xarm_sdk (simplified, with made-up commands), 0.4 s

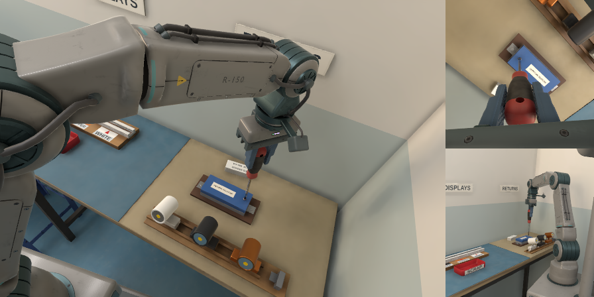R 433 -363 1029, 1 -1 -100, -62 78 -1, 32. Camera 65 -336 1433, 67 10 -73, 27 -96 12
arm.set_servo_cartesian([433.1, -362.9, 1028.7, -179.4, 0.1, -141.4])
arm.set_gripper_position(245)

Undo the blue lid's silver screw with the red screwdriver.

arm.set_servo_cartesian([431.1, -362.4, 1025.6, -179.4, -0.1, -85.6])
arm.set_gripper_position(174)
